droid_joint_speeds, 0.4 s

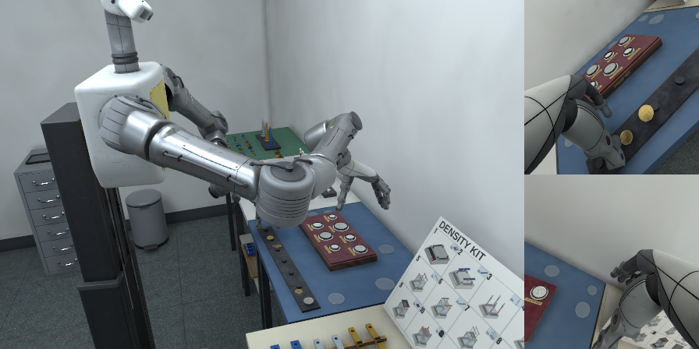R joints 62 47 -57 101 -137 79 -116, 646 -115 274, 0 0 -100, 100 0 0, 104, tips 9 -10 133, 25 112 135, 7 113 135, -11 113 131. L joints 25 52 -88 123 -15 -71 99, 411 166 55, 3 -3 -100, -100 6 -4, 19, tips 16 -26 122, 18 -75 123, 7 -47 80, -11 -43 71. Torso joints 906. Base. Camera 336 -1167 851, 4 91 -40, 100 -7 -6

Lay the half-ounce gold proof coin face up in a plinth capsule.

[0.00, 0.00, 0.00, 0.00, 0.00, 0.00, 0.00, 0.00, 0.000, 0.000, 0.000, 0.000, 0.000, 0.000, 0.000, 0.000, 0.000, 0.000, 0.000, 0.000, -0.04, 0.01, -0.01, 0.01, -0.05, 0.00, 0.01, 0.82, 0.000, 0.000, 0.000, 0.000, 0.000, 0.000, 0.000, 0.000, 0.000, 0.000, 0.000, 0.000, 0.000, 0.000, 0.000, 0.000]
